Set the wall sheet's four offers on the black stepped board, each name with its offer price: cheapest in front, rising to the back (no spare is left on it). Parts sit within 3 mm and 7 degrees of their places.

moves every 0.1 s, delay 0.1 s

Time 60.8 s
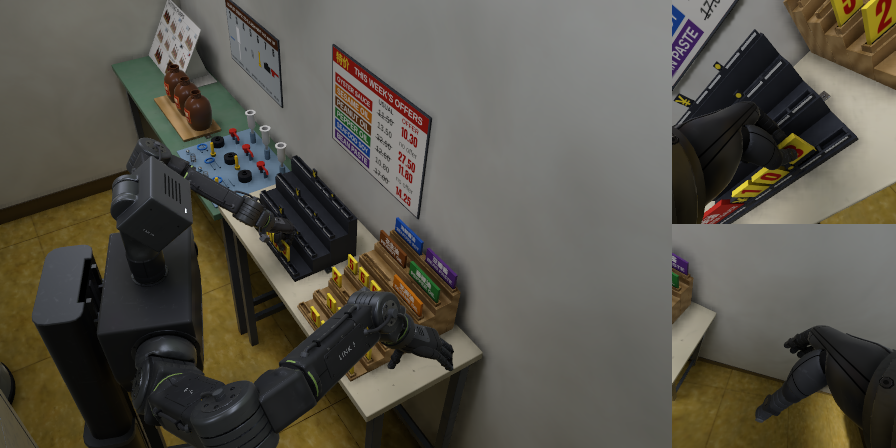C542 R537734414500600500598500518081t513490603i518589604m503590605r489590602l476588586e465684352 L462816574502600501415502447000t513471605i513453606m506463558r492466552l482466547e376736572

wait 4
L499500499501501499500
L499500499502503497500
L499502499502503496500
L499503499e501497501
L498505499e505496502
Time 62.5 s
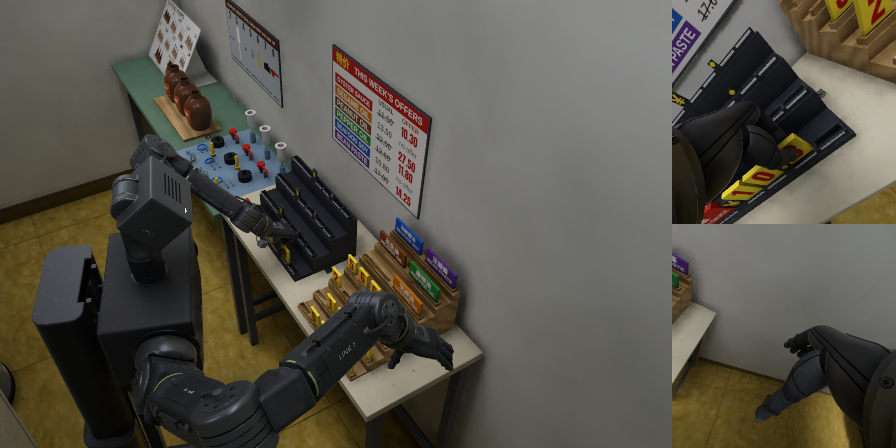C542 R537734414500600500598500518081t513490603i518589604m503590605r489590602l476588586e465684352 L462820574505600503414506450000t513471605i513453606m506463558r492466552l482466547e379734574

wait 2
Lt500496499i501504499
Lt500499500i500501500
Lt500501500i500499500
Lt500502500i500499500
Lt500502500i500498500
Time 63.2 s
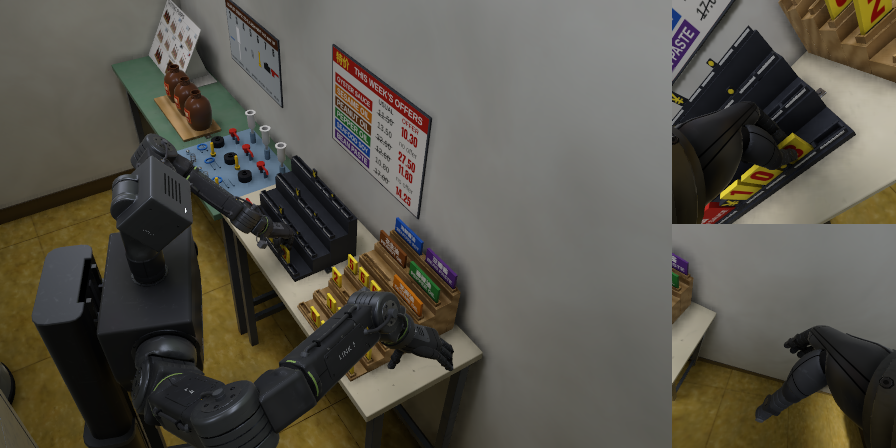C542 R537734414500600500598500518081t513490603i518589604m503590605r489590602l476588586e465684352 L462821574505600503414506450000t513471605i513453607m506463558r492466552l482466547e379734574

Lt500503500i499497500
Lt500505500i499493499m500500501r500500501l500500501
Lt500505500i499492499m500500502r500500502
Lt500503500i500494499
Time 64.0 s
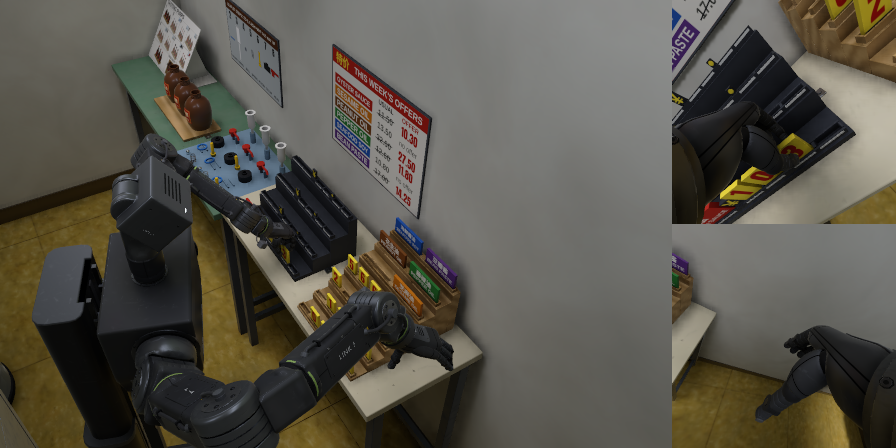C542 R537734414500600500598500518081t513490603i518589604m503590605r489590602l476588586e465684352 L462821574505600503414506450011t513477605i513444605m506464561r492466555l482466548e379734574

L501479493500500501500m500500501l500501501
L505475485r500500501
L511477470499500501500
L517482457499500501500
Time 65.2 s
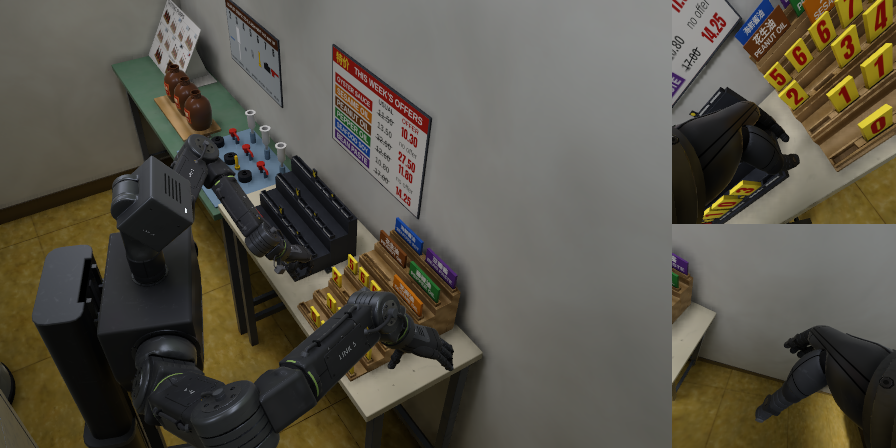C542 R537734414500600500598500518081t513490603i518589604m503590605r489590602l476588586e465684352 L477810537502600501414502449011t513477605i513444606m505464562r492466556l482467550e410737578

L520503447499500501500e584489475
L516506458e572485472
L510508472e552487476
L506510483e533496482
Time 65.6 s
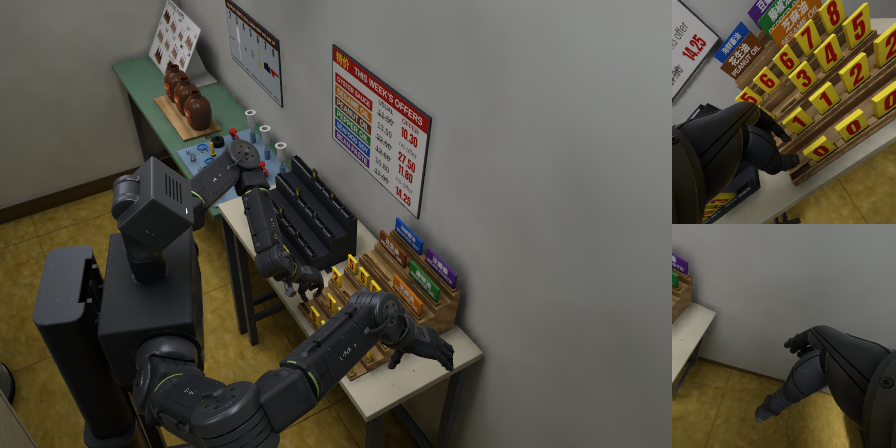C542 R537734414500600500598500518081t513490603i518589604m503590605r489590602l476588586e464684352 L484811519501600500414500449011t513477605i513444606m505464562r492466556l482467550e436736571

L502509491e517503489
L501507496e508503495
L500505499500500500500
hold
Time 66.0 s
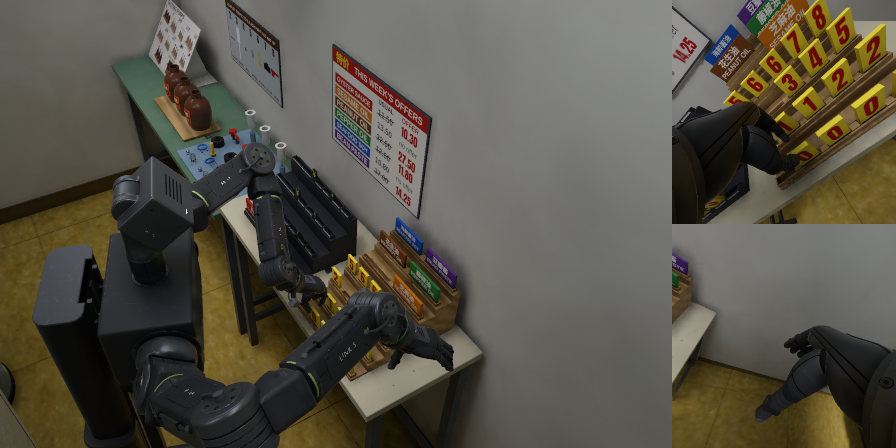C542 R537734414500600500598500518081t513490603i518589604m503590605r489590602l476588586e464684352 L485814514500600500414500449011t513477605i513444606m505464562r492466556l482467550e445735567

hold
hold
hold
hold
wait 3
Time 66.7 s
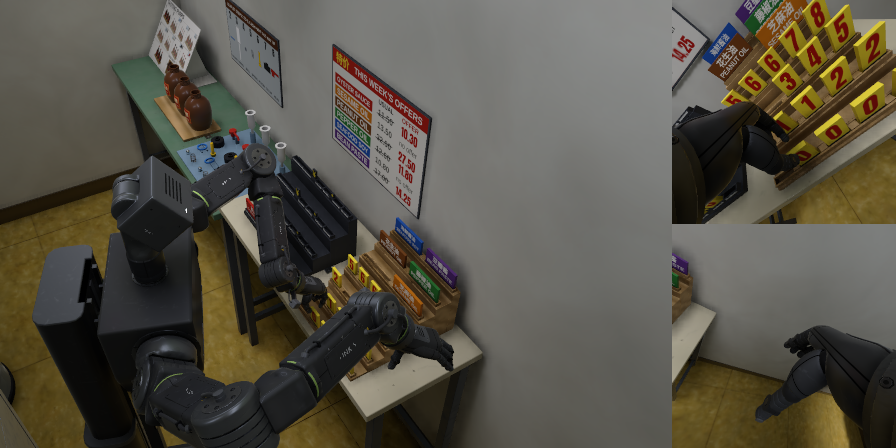C542 R537734414500600500598500518081t513490603i518589604m503590605r489590602l476588586e464684352 L485815514500600500414500449011t513477605i513444606m505464562r492466556l482467550e445735566

L498504500
L498509501
L499514501
L499517500t500496500i500504500
L499516500t500494500i500506500
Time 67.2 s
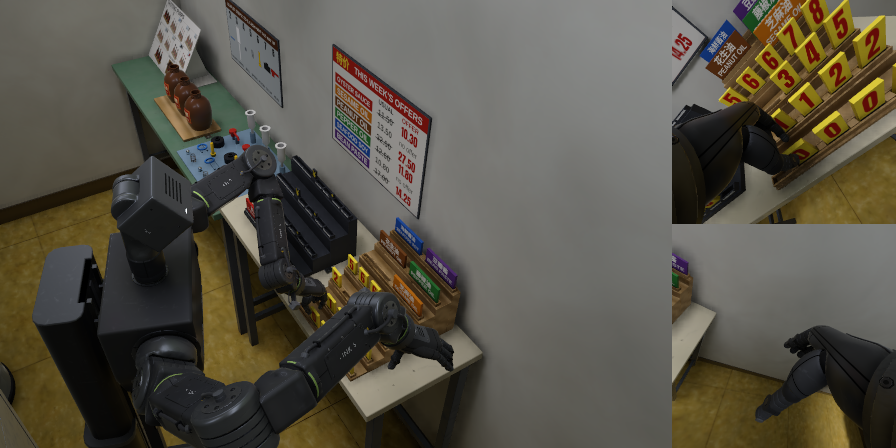C542 R537734414500600500598500518081t513490603i518589604m503590605r489590602l476588586e464684352 L485817515500600500414500449011t513477605i513444606m505464562r492466556l482467550e445737566

L499513500i500506500
L499509500t500494500i501506500
Lt500495500i501506500
Lt500495500i501506500
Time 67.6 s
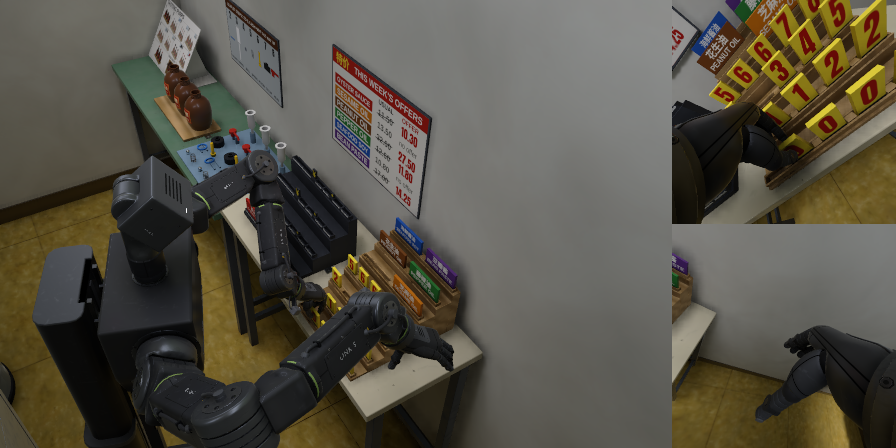C542 R537734414500600500598500518081t513490603i518589604m503590605r489590602l476588586e464684352 L485822515500600500414500449002t513472605i513450606m505464562r492466556l482467550e446739565

Lt500498499i500504499
Lt500496498i500505498m500500499r500500499
Lm500500498r500500498l500500499
Lr500500497l500500498
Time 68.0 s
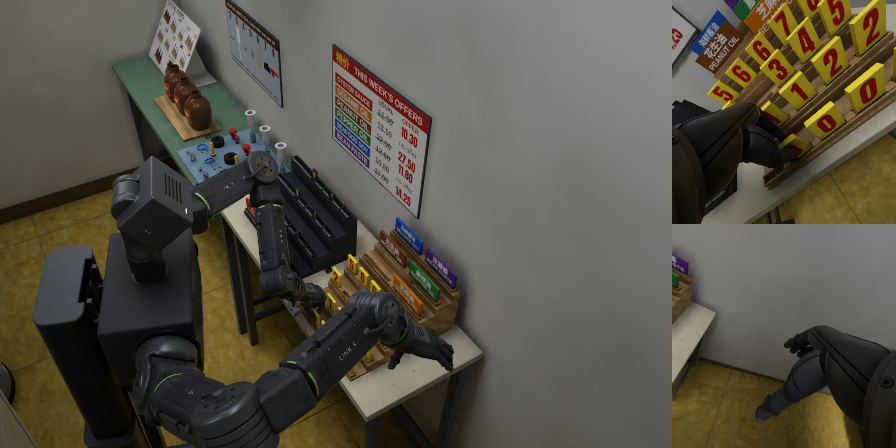C542 R537734414500600500598500518081t513490603i518589604m503590605r489590602l476588586e464684352 L485822515500600500414500449000t513470605i513453606m505464562r492466556l482467550e446740565

Lm500500498
L499498500
L499493500
L499485500
L497474504e491484507
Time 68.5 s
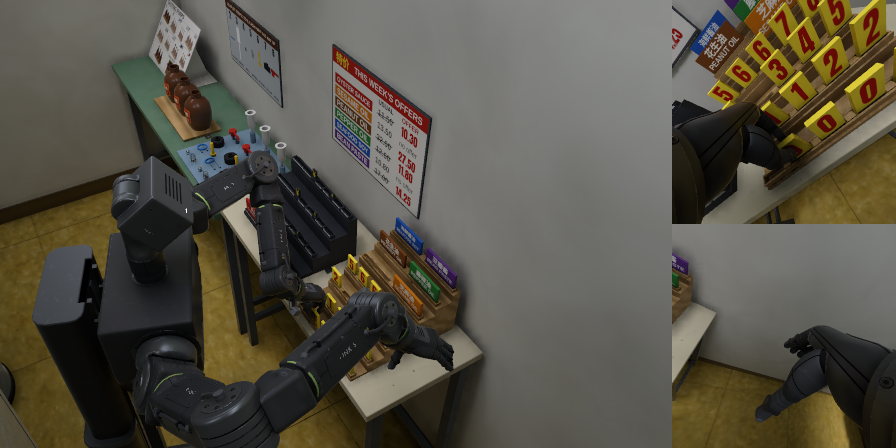C542 R537734414500600500598500518081t513490603i518589604m503590605r489590602l476588586e464684352 L485822515500600500414500449000t513470604i513453606m505463560r492466553l482467548e446740565

L495465509501499500500e484479512
L491464523e468476519
L486468536501499499500
L481478550500499499500
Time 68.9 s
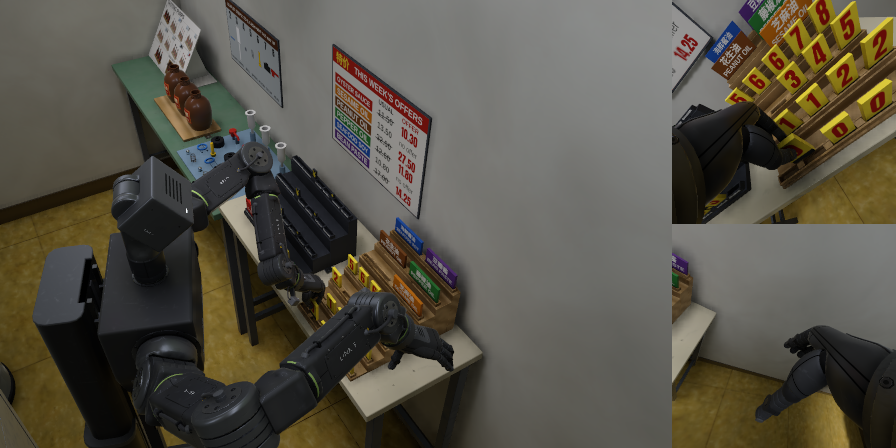C542 R537734414500600500598500518081t513490603i518589604m503590605r489590602l476588586e464684352 L484813517500600500414501449000t512470604i513453606m505463560r492466553l482467548e441734569

L477489560e406504526
L475498565e400512517
L474503569
L474506569501499499500
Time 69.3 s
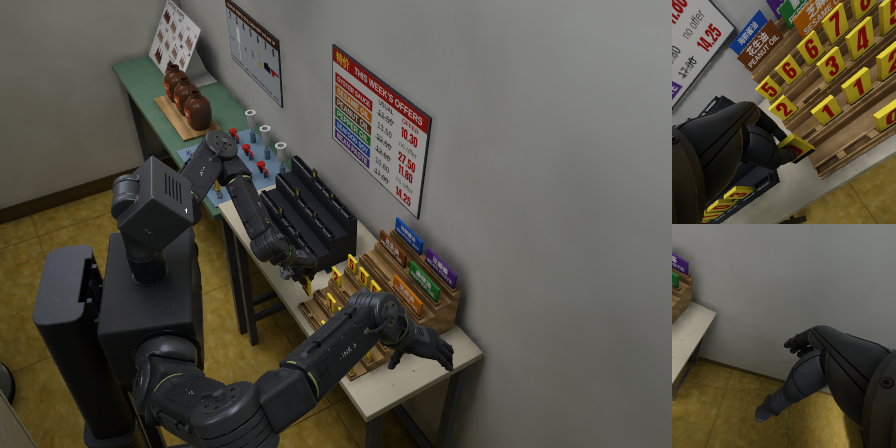C542 R537734414500600500598500518081t513490603i518589604m503590605r489590602l476588586e464684352 L478808534501600500415501448000t512470604i513453606m505463560r492466553l482467548e415733577

L475508566
L478511556
L483513545
L488514531
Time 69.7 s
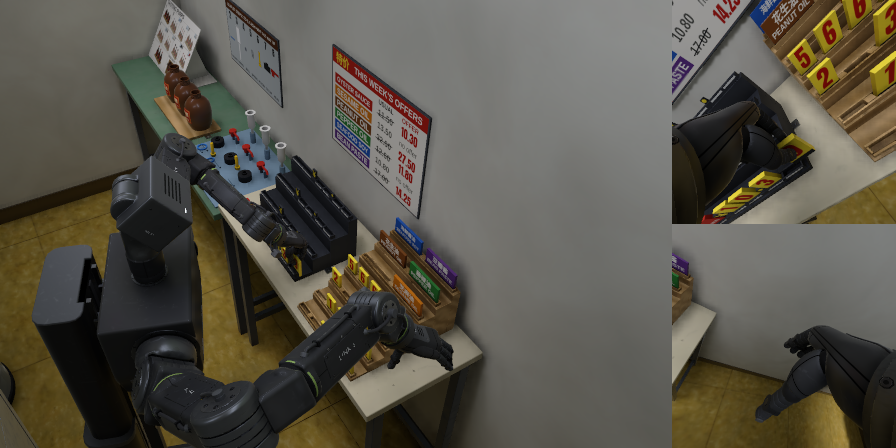C542 R537734414500600500598500518081t513490603i518589604m503590605r489590602l476588586e465684352 L471810555501600500415501447000t512470604i513453606m505463560r492466553l482467548e390735576

L492514520
L495511510
L497508505
L498505501501500500500
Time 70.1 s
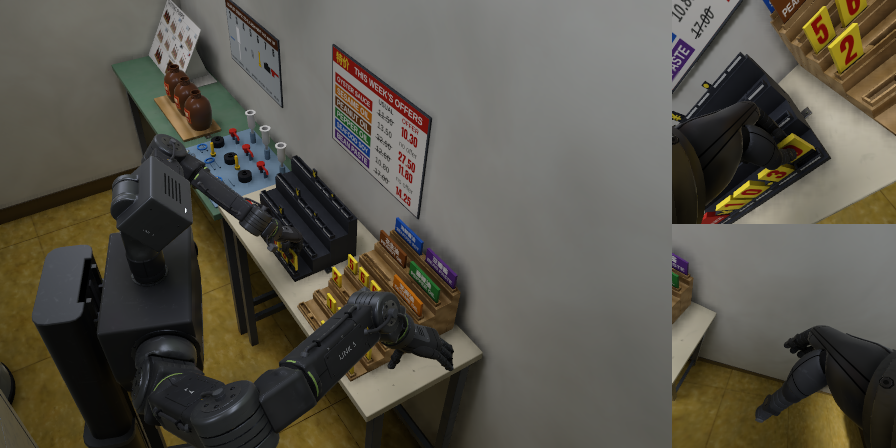C542 R537734414500600500598500518081t513490603i518589604m503590605r489590602l476588586e465684352 L468815564502600500415502447000t512470604i513453606m505463560r492466553l482467548e385735575

L499502500
hold
hold
hold
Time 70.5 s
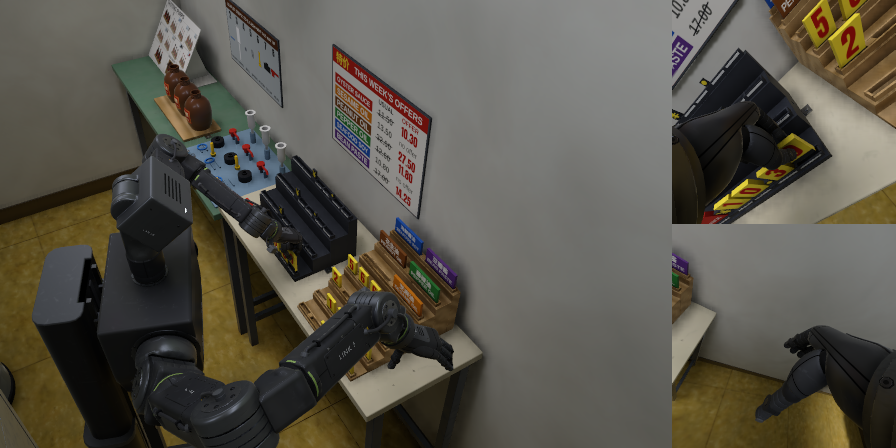C542 R537734414500600500598500518081t513490603i518589604m503590605r489590602l476588586e465684352 L468816564502600501415502447000t512470604i513453606m505463560r492466553l482467548e386735576

hold
hold
L499499498
hold
hold
Lt502496499m500500499r499499499l500499499
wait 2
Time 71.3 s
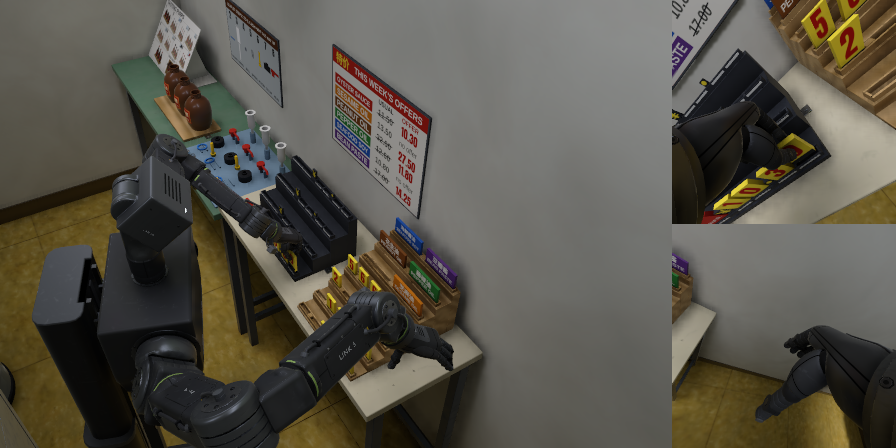C542 R537734414500600500598500518081t513490603i518589604m503590605r489590602l476588586e465684352 L468816564502600501415502447000t513470604i513453606m505463559r492466553l482467547e386735576

hold
hold
hold
L500500500500501500500
L499500500500503500500t500496499
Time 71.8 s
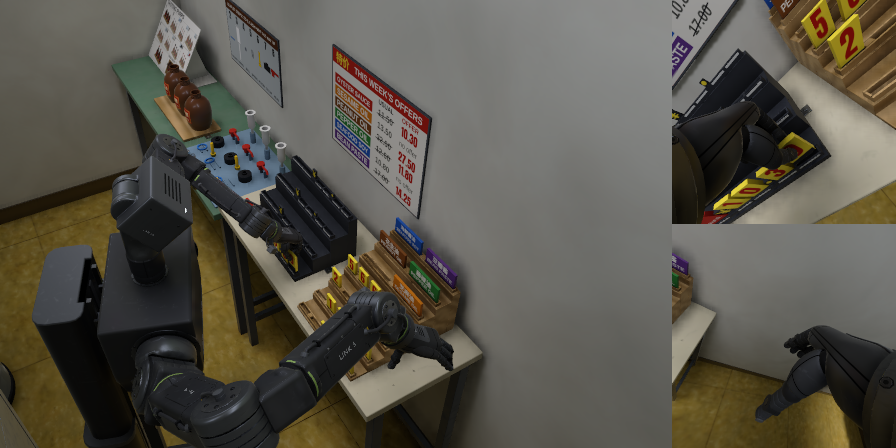C542 R537734414500600500598500518081t513490603i518589604m503590605r489590602l476588586e465684352 L468816564502600501415502447000t514470604i513453606m505463559r491465552l482466547e386735576

L499502500500504500500
L499503500
L499505499
L499506499
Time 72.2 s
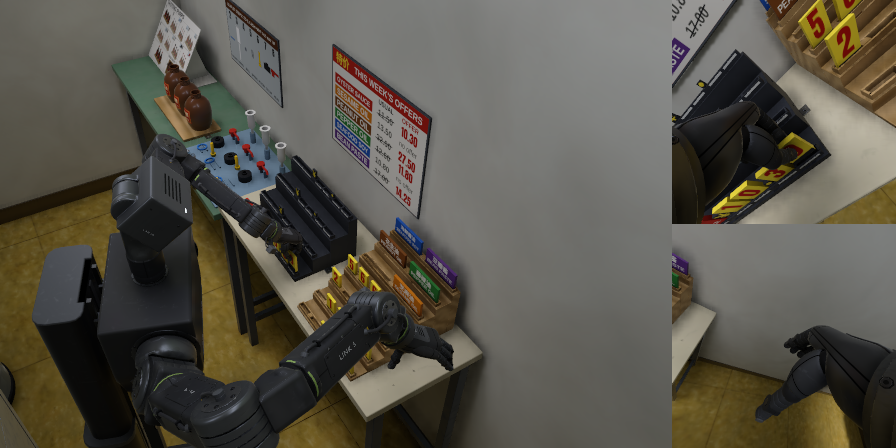C542 R537734414500600500598500518081t513490603i518589604m503590605r489590602l476588586e465684352 L468817564502600501413502450000t513470604i513453606m505463559r491465552l482466547e386735576

L499506499
L499506500
L499506500
L499506500
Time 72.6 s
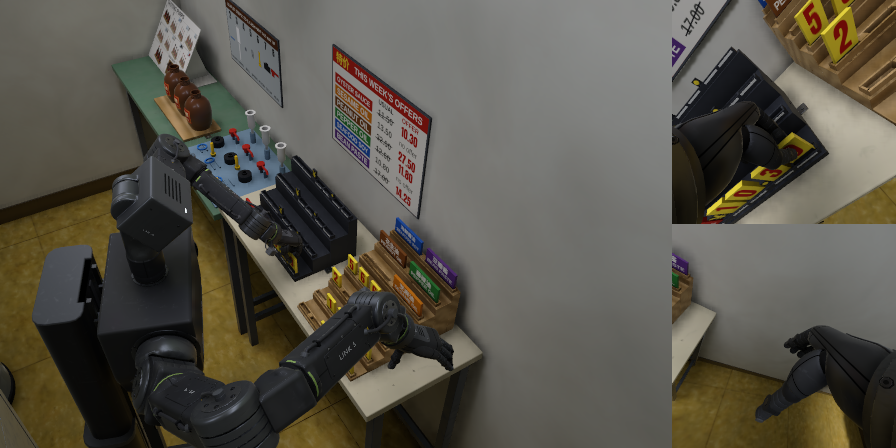C542 R537734414500600500598500518081t513490603i518589604m503590605r489590602l476588586e465684352 L468819564502600501413502451000t513470604i513453606m505463559r491465552l482466547e387735576

L499505499
hold
hold
hold
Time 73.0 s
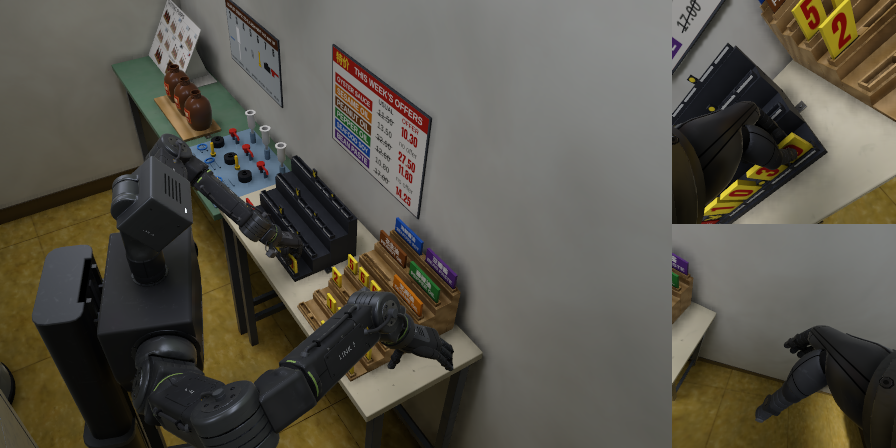C542 R537734414500600500598500518081t513490603i518589604m503590605r489590602l476588586e465684352 L468821564502600501413502451000t513470604i513453606m505463559r491465552l482466547e388735576

hold
Lt500498499i501502499
Lt501500500i500501500
Lt500501500i500499500
Lt500502500i499498500
Lt500503500i500497500
Lt500503500i500497500
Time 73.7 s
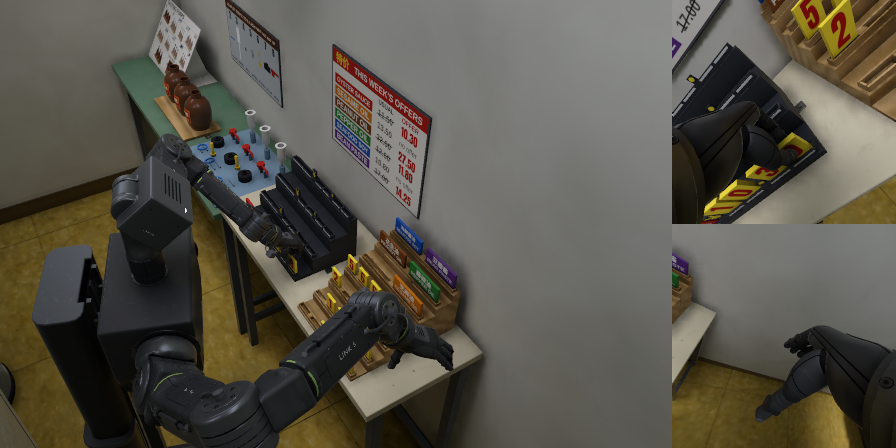C542 R537734414500600500598500518081t513490603i518589604m503590605r489590602l476588586e465684352 L468821564502600501413502451001t513471605i513452606m505463559r491465552l482466547e388735576

Lt500506500i499493500m500500501r500500501l500500501
Lt499504500m500500502r500500502l500501502
Lr500501503l501501502
Lm500500502l501501502
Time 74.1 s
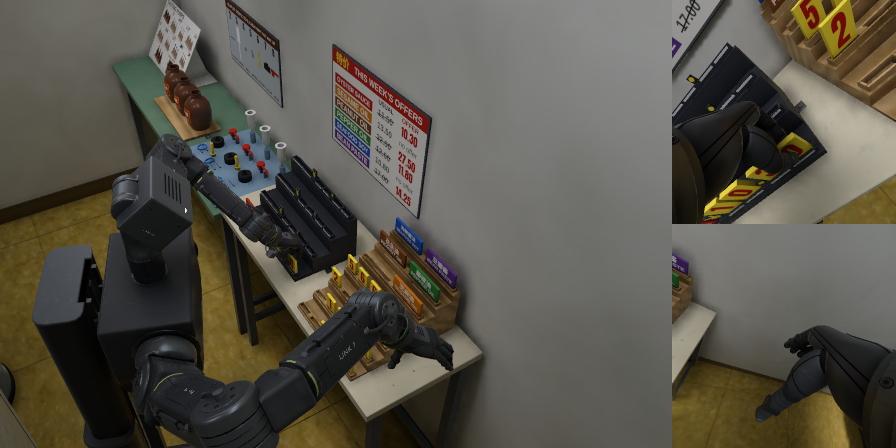C542 R537734414500600500598500518081t513490603i518589604m503590605r489590602l476588586e465684352 L468821564502600501413502451009t513476604i513446606m505463560r491466553l481466548e388735576

L500497499m500500502e501497502
L500491499r500500501l500500501e497496500
L500484499499500499500e491495499
L503472498498500499500
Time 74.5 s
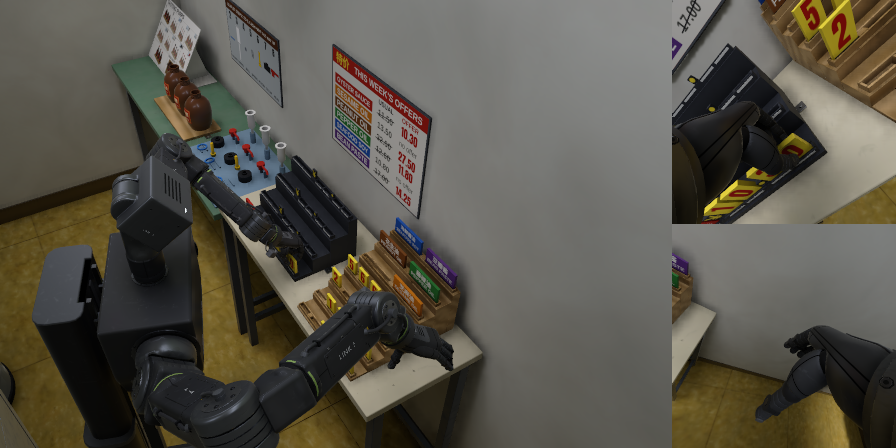C542 R537734414500600500598500518081t513490603i518589604m503590605r489590602l476588586e465684352 L468820564501600501413502451010t512477604i512444606m505463562r491466555l482467549e388735576

L509462495498500499500
L523456489498500499500
L536455482498500499500
L548461475497500499500
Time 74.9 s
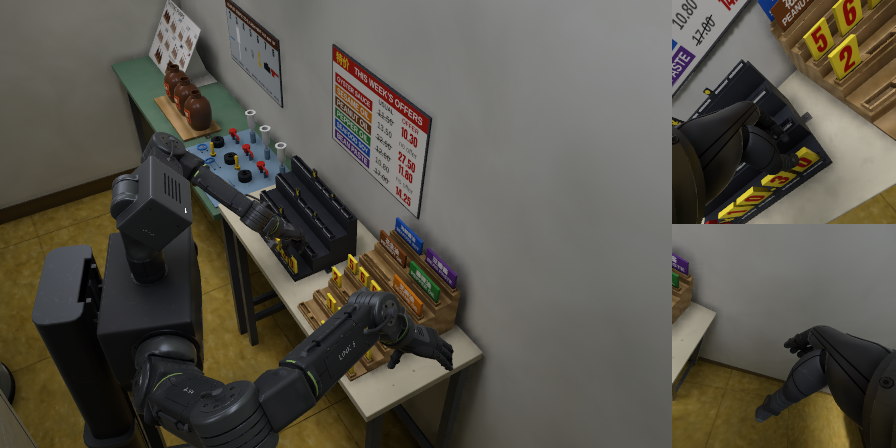C542 R537734414500600500598500518081t513490603i518589604m503590605r489590602l476588586e465684352 L470810563503600499413502450011t512477604i512444606m505463562r491466555l482467550e385733575

L557467471
L561473469498500499500
L563477467498500498500
L564479466497499498500
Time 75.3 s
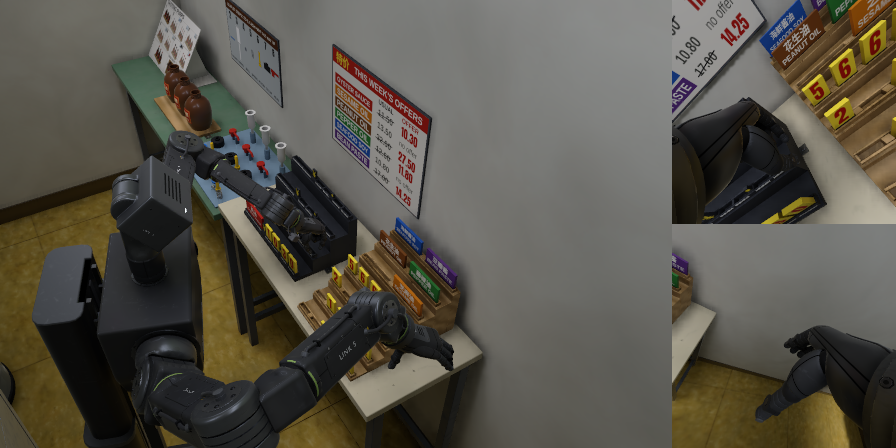C542 R537734415500600500598500518081t513490603i518589604m503590605r489590602l476588586e465684352 L487799555503600496413501450011t512477604i512444606m505463562r491466555l482467550e400733578

L564480466e573494491
L565480466497500498500
L565480467498500498500
L565481467498500498500
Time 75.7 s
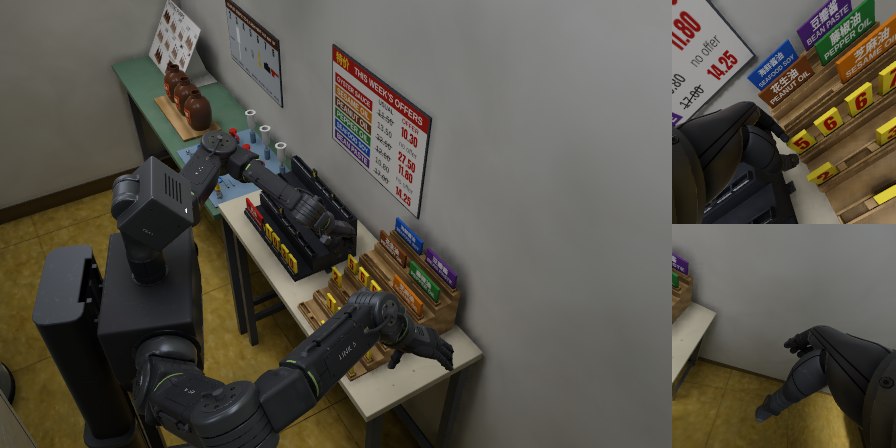C542 R537734414500600500598500518081t513490603i518589604m503590605r489590602l476588586e464684352 L508793544504600493414500450011t512477604i512444606m505463562r491466555l482467550e423732576

L564481467498499498500
L564481467498499498500
L564481467498500498500e557495464
L563481468498500498500e555495460
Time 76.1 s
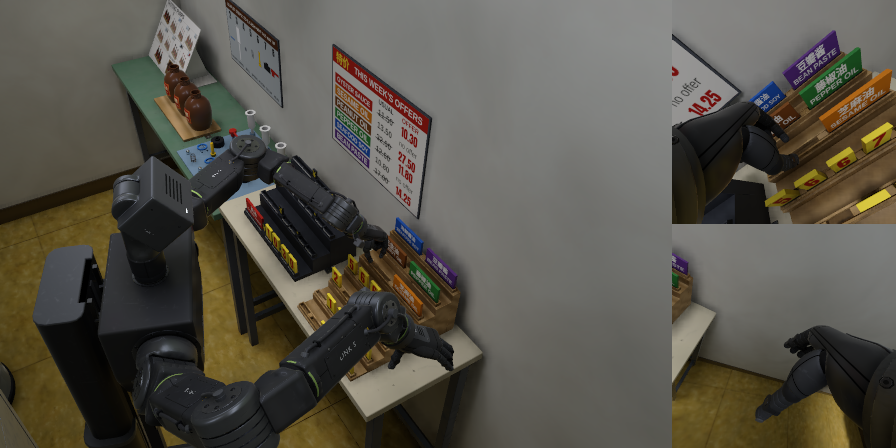C542 R537734414500600500598500518081t513490603i518589604m503590605r489590602l476588586e464684352 L529787534505599491414500449011t512477604i512444606m505463562r491466555l482467550e443731568

L560483470498500498500e550494458
L553488473
L544494478
L532501485
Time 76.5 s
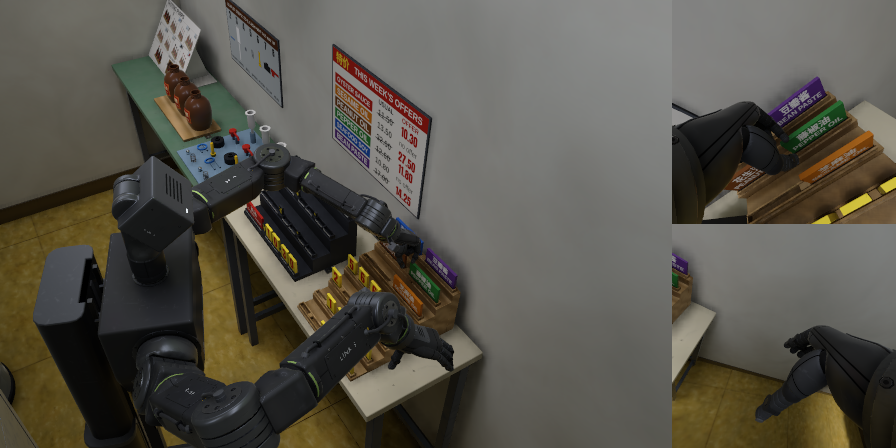C542 R537735414500600500598500518081t513490603i518589604m503590605r489590602l476588586e464684352 L548782524506599488414499449011t512477604i512444606m505463562r491466555l482467550e459729555

L520507491
L510509496
L504508499
hold
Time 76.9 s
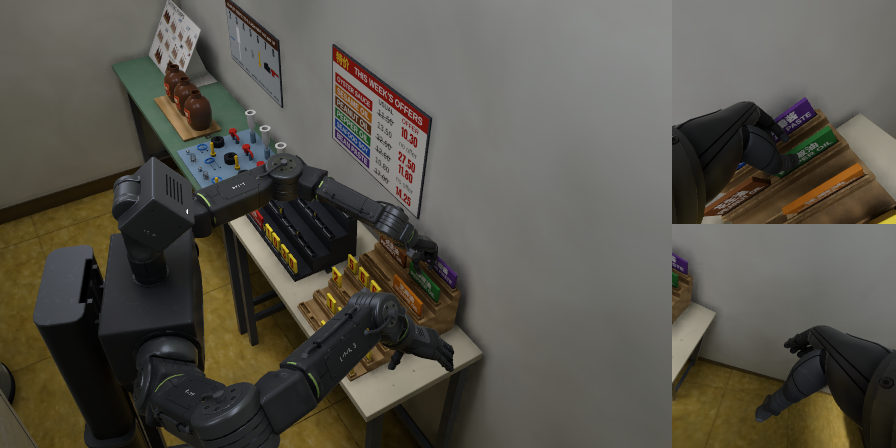C542 R537734414500600500598500518081t513490603i518589604m503590605r489590602l476588586e464684352 L557783520506599488414500449011t512477604i512444606m505463562r491466555l482467550e466730547

hold
L499501500
hold
hold
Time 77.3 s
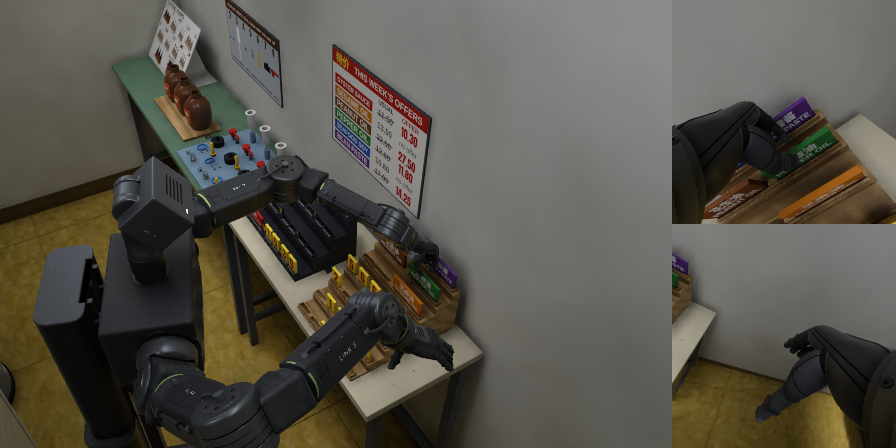C542 R537734414500600500598500518081t513490603i518589604m503590605r489590602l476588586e464684352 L558785520507599488414500449011t512477604i512444606m505463562r491466555l482467550e466731547

hold
hold
hold
L498499501
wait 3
L498504501
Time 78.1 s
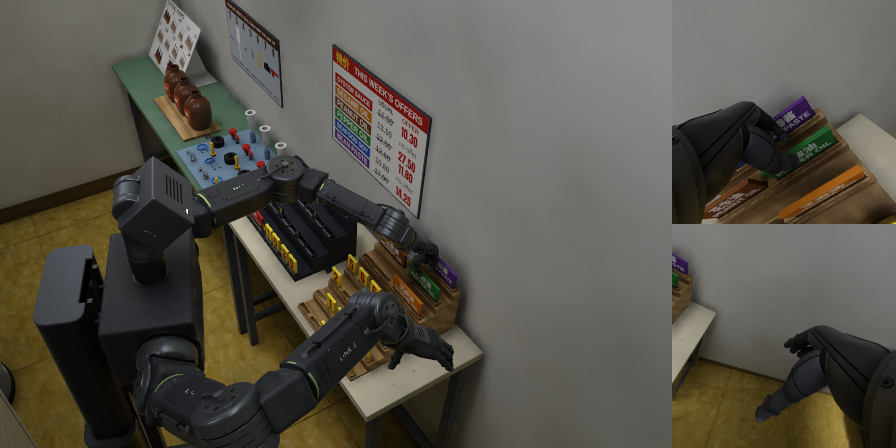C542 R537734414500600500598500518081t513490603i518589604m503590605r489590602l476588586e464684352 L558785520507599489414500449011t512477604i512444606m505463562r491466555l482467550e466731547

L498509502
L499514502
L499517502t500497500i500505500
L499516501t500495500i501507500
